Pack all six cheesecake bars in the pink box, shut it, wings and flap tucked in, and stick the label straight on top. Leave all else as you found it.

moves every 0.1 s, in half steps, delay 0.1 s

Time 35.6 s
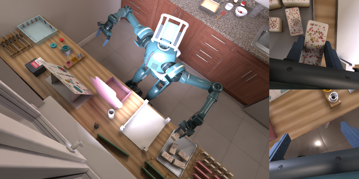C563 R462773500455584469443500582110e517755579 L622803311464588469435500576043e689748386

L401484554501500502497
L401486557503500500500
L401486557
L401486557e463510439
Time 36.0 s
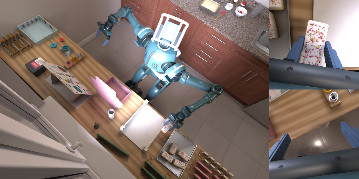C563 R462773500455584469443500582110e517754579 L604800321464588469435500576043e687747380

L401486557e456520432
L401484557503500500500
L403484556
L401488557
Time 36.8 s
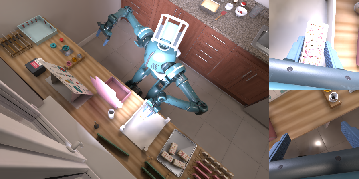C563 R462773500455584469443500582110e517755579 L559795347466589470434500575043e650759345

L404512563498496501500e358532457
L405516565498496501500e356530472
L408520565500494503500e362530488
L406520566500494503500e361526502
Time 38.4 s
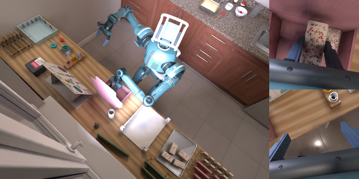C563 R462773500455584469443500582110e517755579 L493810394468586462424500564043e564773364

hold
L500500500500500500497
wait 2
L496520495498500501500
L492540491497500503497
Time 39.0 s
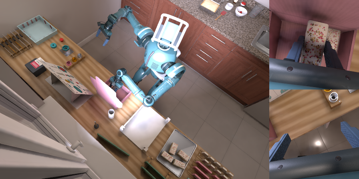C563 R462773500455584469443500582110e517755579 L493810394467586462424499564043e564774364

L492556491496500501500
L495562494497500503500
L496564498
L497560497
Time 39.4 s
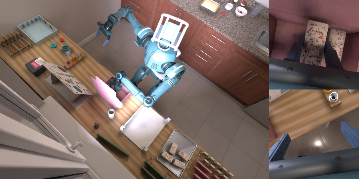C563 R462773500455584469443500582110e517755579 L491820392466585460424500564043e565778364

L497542497
L495524494500500500510
L496510495500500500509
hold
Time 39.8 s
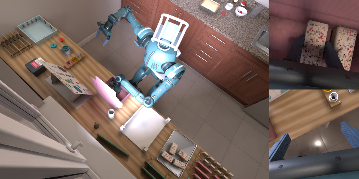C563 R462773500455584469443500582110e517755579 L490830391466585460424500564049e566783365

hold
hold
hold
L501474502
L504446502
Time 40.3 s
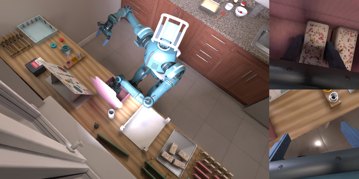C563 R462773500455584469443500582110e517755579 L490830391466585459424500564052e566783365

L512422505
L525416502500496500514
L548436476500490500500e519454467
L571464448499482498500e545454448
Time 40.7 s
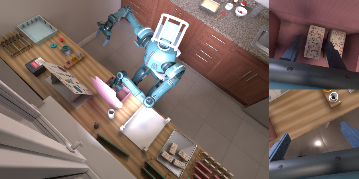C563 R462773500455584469443500582110e517755579 L496813390467585459422499562061e567774361

L585484431499478498500e562466443
L587492426499476498500e569470448
L589492425499476498500e577470448
L589494425500476497500
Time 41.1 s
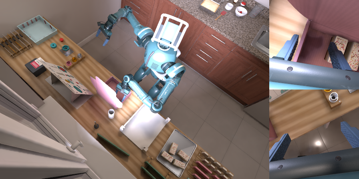C563 R462773500455584469443500582110e517755579 L514810375474584453413500548066e582767349

L589494425499476498500
L587492426499476498500
L586494428499476498500
L587494426499476498500
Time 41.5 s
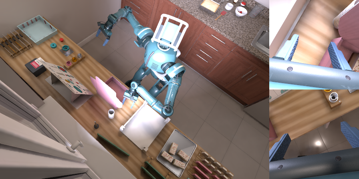C563 R462773500455584469443500582110e517755579 L530809362482584449406500535066e596766343

L586494428499476498500
L586492428500476500500e601482491
L587492429499476498500
L588492428499476498500
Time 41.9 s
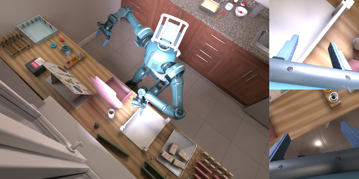C563 R462773500455584469443500582110e517755579 L548807346491584447402500518066e616764339

L587496429499476498500
L588496428499474498500
L588498431499474498500
L591498431498472501500
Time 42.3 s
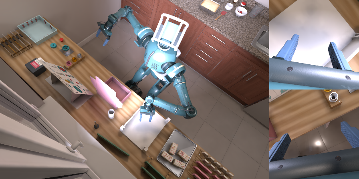C563 R462773500455584469443500582110e517755579 L567806331501584446400501500066e636761341

L590500432498472501500
L590500432499472498500
L588502434499472498500
L588502434499472498500
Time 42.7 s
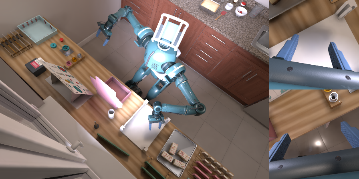C563 R462773500455584469443500582110e517755579 L588806315513584447403501477066e656757348

L589502435500472500500
L591502434500472500500
L591502434499472498500
L590500432497472500500
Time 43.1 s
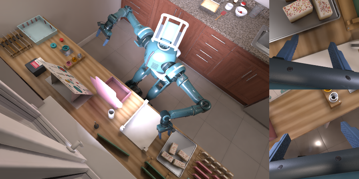C563 R462773500455584469443500582110e517755579 L607807301524584451409501458066e664755354

L590500432497472500500
L591502434499472498500e514500509
L589502435499472498500e507506505
L589502435498472501500
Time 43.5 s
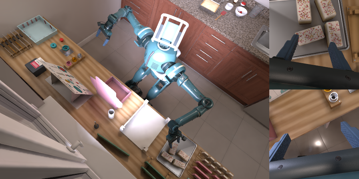C563 R462773500455584469443500582110e517755579 L624807288533583455419501442066e667754356

L589502435498472501500
L586502438499472498500
L567502449499478498500
L549500462499484498500
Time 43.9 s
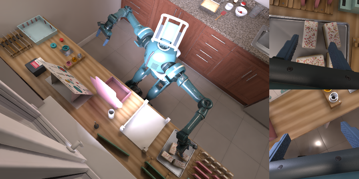C563 R462773500455584469443500582110e517755579 L643808275541583463432500427066e666755355

L524500482
L508500493
L499500498500500500500
hold
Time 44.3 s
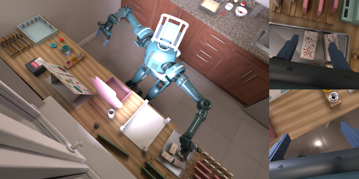C563 R462773500455584469443500582110e517755579 L648808272543583464436500423066e664755354

hold
L503530503
L505562506
L505586506
